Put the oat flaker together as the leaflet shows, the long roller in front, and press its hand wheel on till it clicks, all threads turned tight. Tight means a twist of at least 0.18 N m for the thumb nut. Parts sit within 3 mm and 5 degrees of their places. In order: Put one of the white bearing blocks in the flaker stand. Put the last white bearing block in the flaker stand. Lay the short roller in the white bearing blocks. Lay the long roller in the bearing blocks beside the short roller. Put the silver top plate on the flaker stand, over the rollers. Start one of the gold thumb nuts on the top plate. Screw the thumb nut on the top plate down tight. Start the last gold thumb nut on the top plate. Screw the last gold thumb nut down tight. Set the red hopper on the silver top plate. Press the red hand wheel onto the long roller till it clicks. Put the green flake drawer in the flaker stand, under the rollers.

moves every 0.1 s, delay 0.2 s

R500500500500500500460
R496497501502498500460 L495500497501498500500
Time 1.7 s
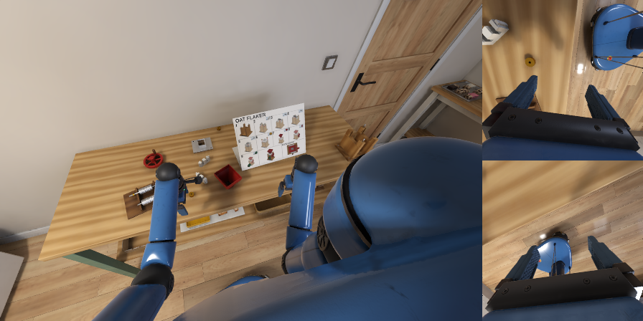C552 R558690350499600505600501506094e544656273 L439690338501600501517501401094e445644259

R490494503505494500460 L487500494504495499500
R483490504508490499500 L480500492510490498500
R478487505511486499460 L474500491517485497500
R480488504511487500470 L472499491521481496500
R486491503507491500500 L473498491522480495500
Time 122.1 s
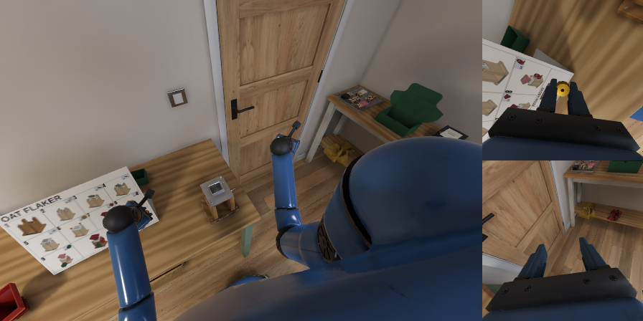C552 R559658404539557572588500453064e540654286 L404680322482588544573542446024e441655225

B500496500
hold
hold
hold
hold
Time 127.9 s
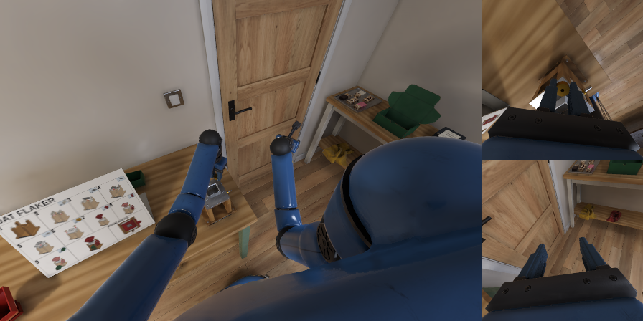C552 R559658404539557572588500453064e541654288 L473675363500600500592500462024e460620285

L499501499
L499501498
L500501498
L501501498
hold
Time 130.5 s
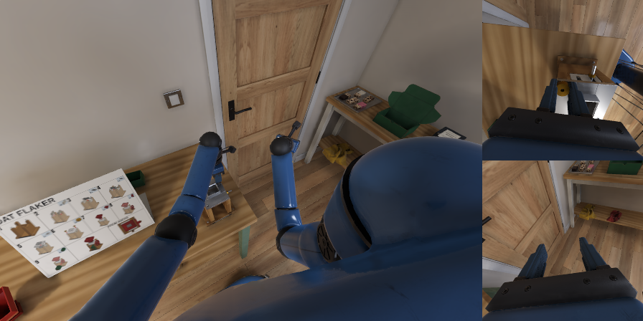C552 R559658404539557573588500453064e541654288 L473677363500600500532500405024e460621284

L499502501500555500500
L499502501500555500500
L499502501500556500500
L499502502500556500500
L499502502500555500500
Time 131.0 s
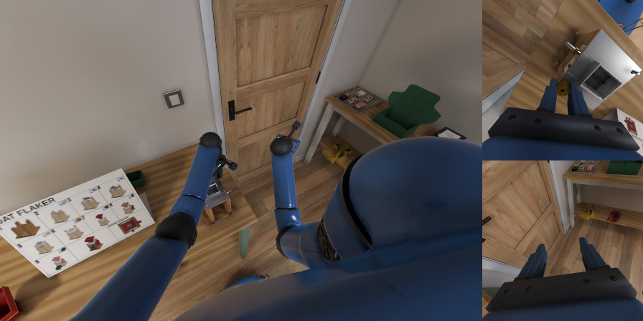C552 R559657404539557573588500453064e541654288 L473677363500600500434500425024e460621284

L499502502500555500500
L499502502500556500500
L500502502500556500500
L500502502500555500500
L500502502500555500500
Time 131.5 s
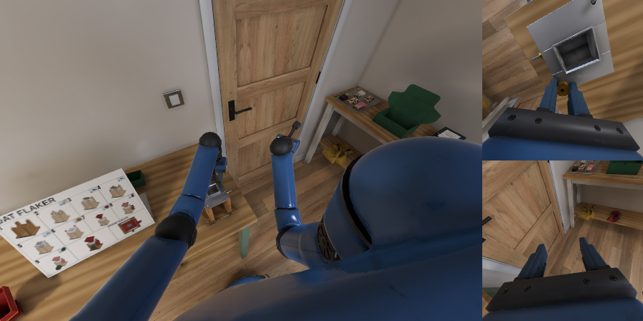C552 R559657404539557573588500453064e541654288 L473677363500600500402500519024e460621284

L500502502500556500500
L500502502500556500500
L501501502500556500500
L501501502500555500500
L501501501500555500500
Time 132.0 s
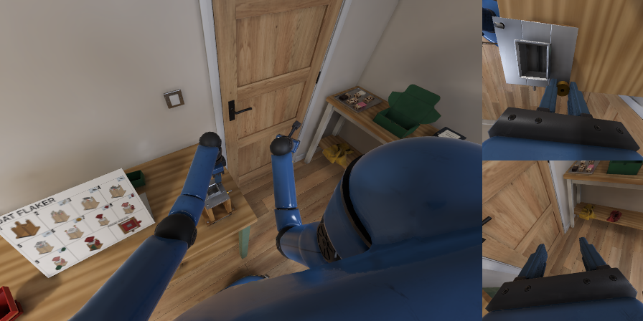C552 R559657404539557573588500453064e541654288 L473677363500600500467500594024e460621284

L501501501500556500500
L501501501500556500500
L501501501500556500500
L501501501500555500500
L501501500500555500500
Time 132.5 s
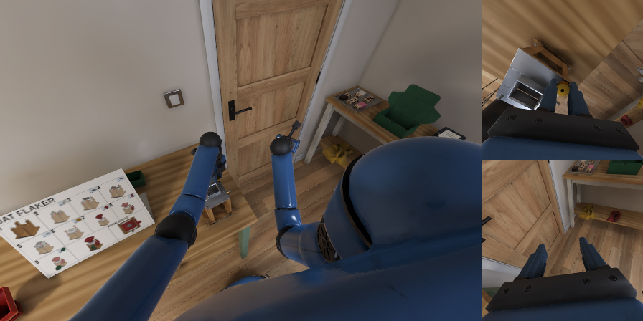C552 R560658404539557573588500453064e541654288 L473677363500600500565500576024e460621284

L501501500500552500500
L500501500500532500500
L500501500500511500500
hold
hold
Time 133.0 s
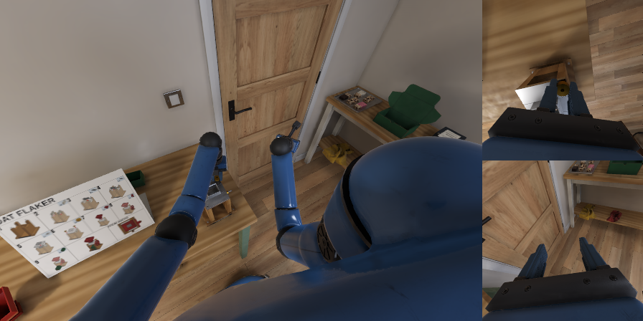C552 R559658404539557572588500453064e541654288 L473678363500600500600500507024e460621284

L500501500500500500510
L500501500500500500507
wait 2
L500500500500496500500
L500500500500477500500
L500499499500456500500
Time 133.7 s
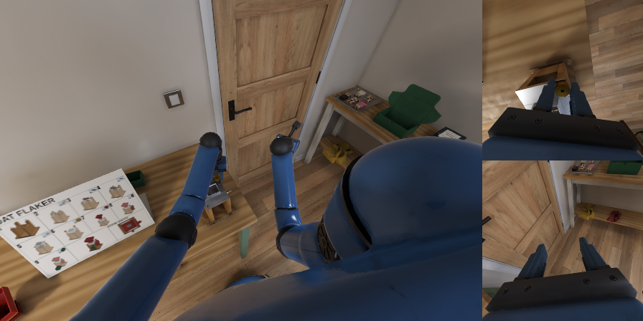C552 R559658404539557572588500453064e541654287 L473678362500600500600500506031e460621283

L500499499500447500500
L500500500500446500500
L500500500500445500500
L500500500500445500500
L500500500500445500500
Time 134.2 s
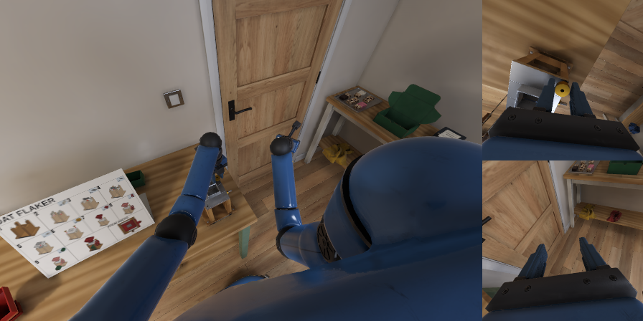C552 R559658404539557572588500453064e541654288 L473678363500600500569500573031e460621284

L500499500500445500500
L500499499500445500500
L500500499500445500500
L500500500500445500500
L500500500500446500500
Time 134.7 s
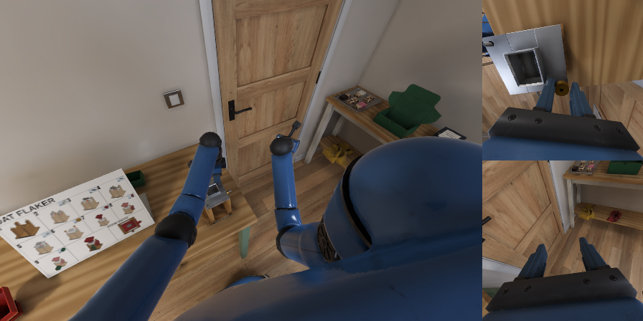C552 R559658404539557572588500453064e541654287 L473678363500600500471500596031e460621284

L500499500500446500500
L500500500500445500500
L500500500500445501500
L500500499500445500500
L500499499500445500500
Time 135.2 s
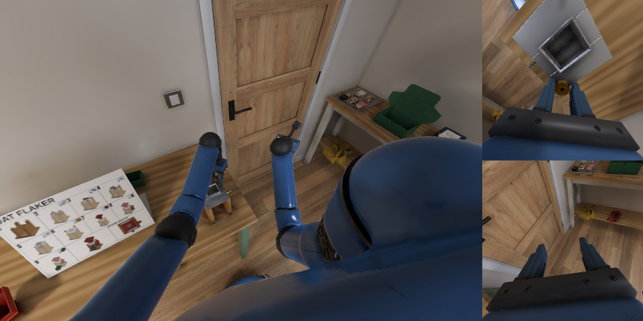C552 R559658404539557572588500453064e541654287 L473678363500600500403500524031e460621284

L500500500500445500500
L500499500500445500500
L500499500500445500500
L500500500500445500500
L500500500500445500500
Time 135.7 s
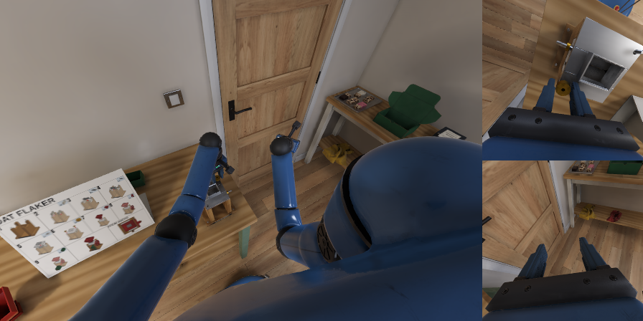C552 R559658404539557572588500453064e541654288 L473678363500600500431500428031e460621284

L500500499500445500500
L500500499500446500500
L500500500500446500500
L500499500500445501500
L500499500500445501500
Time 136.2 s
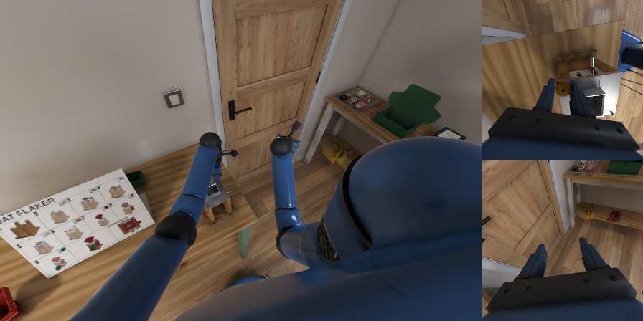C552 R559658404539557572588500453064e541654287 L473678362500600500527500404031e460621284

L500500500501449500500
L500500500501468500500
L500500499500489500500
hold
hold
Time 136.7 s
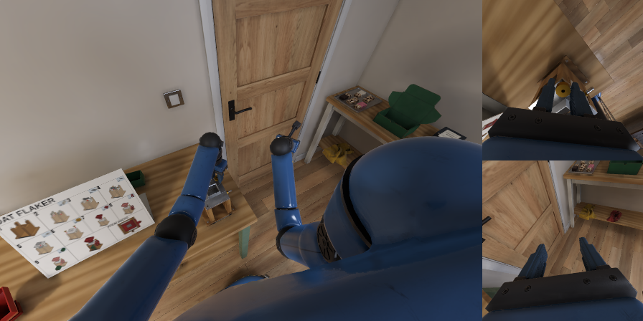C552 R559658404539557572588500453064e541654287 L473678363500600500592500461031e460621283

L500499500500500500489
hold
hold
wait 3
L500500500500504500492
L500500500500523500500
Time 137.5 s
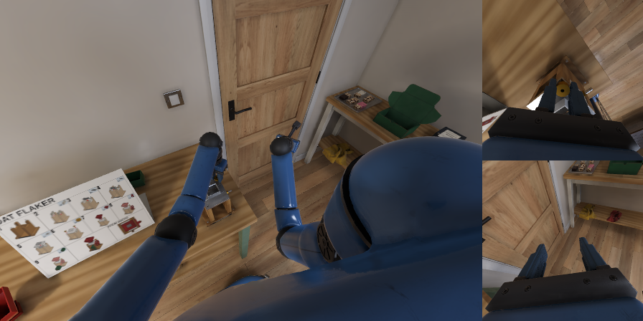C552 R559658404539557572588500453064e541654288 L473678362500600500593500463026e460621284

L500500500500544500500
L499500500500553500500
L499500500500555500500
L499500500500555500500
L499500501500555500500
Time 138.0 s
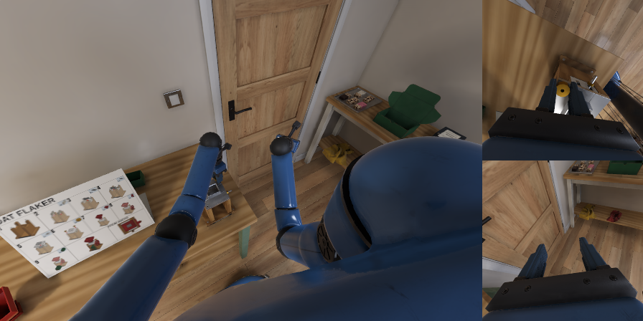C552 R559658404539557572588500453064e541654288 L473678362500600500559500419026e460621284

L499500501500555500500
L499500501500555500500
L499500501500555500500
L499500502500554500500
L499500502500555500500
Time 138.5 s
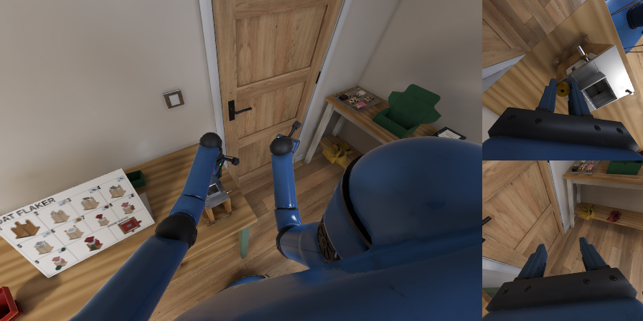C552 R559658404539557573588500453064e541654288 L474678362500600500460500408026e460621284

L499500502500555500500
L499500502500555500500
L499500502500555500500
L500500502500555500500
L500500502500555500500
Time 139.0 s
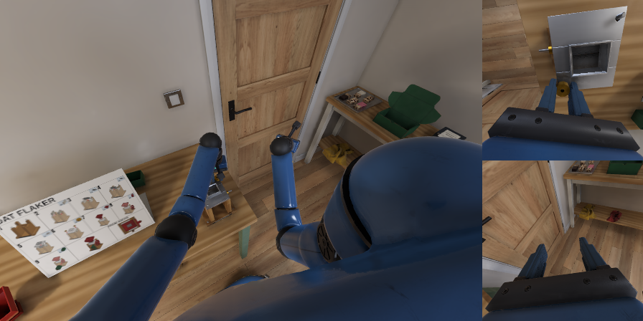C552 R559657404539557573588500453064e541654288 L473678362500600500401500488026e460621284

L500500502500555500500
L500499502500555500500
L501499502500555500500
L501499502500555500500
L501499502500555500500
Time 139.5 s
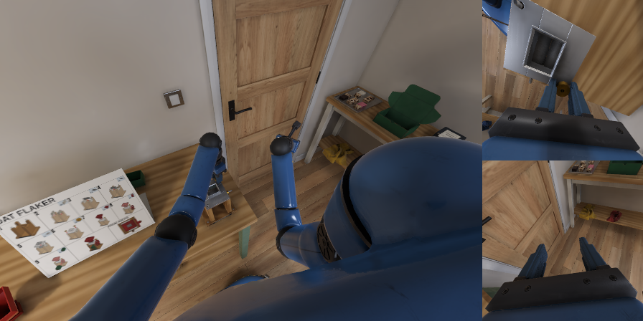C552 R560658404539557573588500453064e541654288 L473678362500600500440500580026e460621284

L501499501500555500500
L501499501500555500500
L501499501500555500500
L501499501500555500500
L501499500499555500500
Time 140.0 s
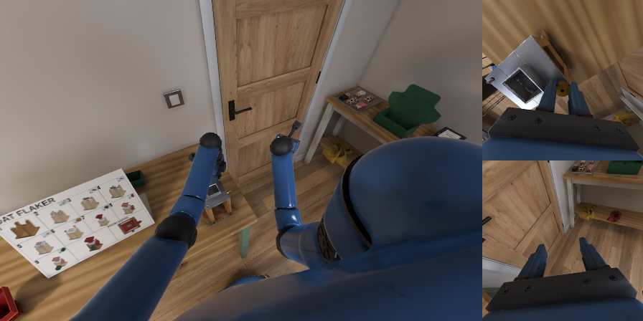C552 R560658404539557572588500453064e541654288 L473678362500600500539500592026e460621283

L501499500499555500500
L501499500500551500500
L500499500500532500500
L500499500500512500500
hold
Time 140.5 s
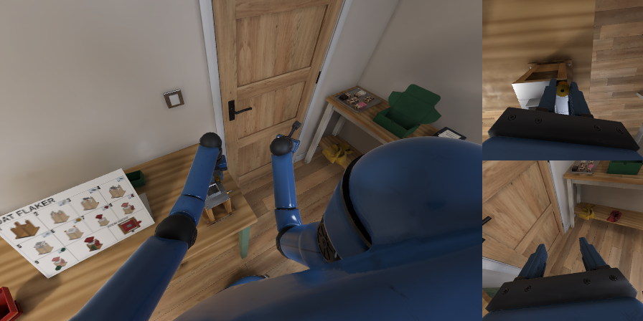C552 R560658404539557572588500453064e541654287 L473678362500600500600500509026e460621283

hold
L500499500500499500510
L500499500500499500505
L500499500500500500500
hold
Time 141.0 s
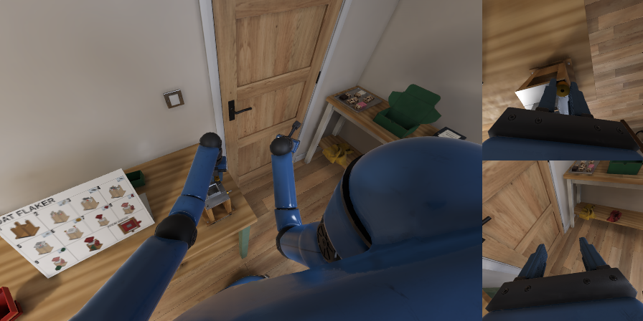C552 R560658404539557572588500453064e541654288 L473678362500600500600500505026e460621283

L500500499500496500500
L500500499500478500500
L500500499500459500500
L500500500500451500500
L500500500500449500500
